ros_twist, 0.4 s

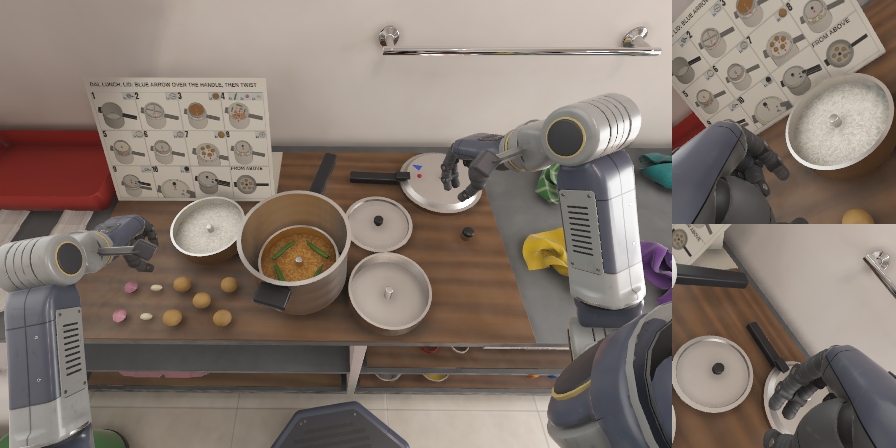R 458 -284 254, 0 0 -100, 97 26 0, 15, tips 15 31 125, 24 62 125, 6 62 126, -10 41 66, -21 39 60. L 479 301 136, 7 -1 -100, -100 4 -7, 23, tips 15 -20 124, 15 -73 125, 6 -43 74, -10 -40 66, -21 -39 60. Base. Head -9 54. Camera 105 -11 693, 57 -9 -82, -15 -99 0

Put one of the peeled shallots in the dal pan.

right_twist: {linear: {x: 0.000, y: 0.000, z: 0.000}, angular: {x: 0.00, y: 0.00, z: 0.00}}
right_gripper: {position: 0.015}
right_thumb: {thumb_x: 0.000, thumb_y: 0.000, thumb_z: 0.000}
right_index: {index_x: 0.000, index_y: 0.000, index_z: 0.000}
right_middle: {middle_x: 0.000, middle_y: 0.000, middle_z: 0.000}
right_ring: {ring_x: 0.000, ring_y: 0.000, ring_z: 0.000}
right_little: {little_x: 0.000, little_y: 0.000, little_z: 0.000}
left_twist: {linear: {x: -0.004, y: 0.179, z: -0.094}, angular: {x: -0.01, y: 0.10, z: 0.42}}
left_gripper: {position: 0.023}
left_thumb: {thumb_x: 0.000, thumb_y: 0.000, thumb_z: 0.000}
left_index: {index_x: 0.000, index_y: 0.000, index_z: 0.000}
left_middle: {middle_x: 0.000, middle_y: 0.000, middle_z: 0.000}
left_ring: {ring_x: 0.000, ring_y: 0.000, ring_z: 0.000}
left_little: {little_x: 0.000, little_y: 0.000, little_z: 0.000}
cmd_vel: {linear: {x: 0.000, y: 0.000}, angular: {z: 0.000}}
head: {pan: 0.00, tilt: 0.00}
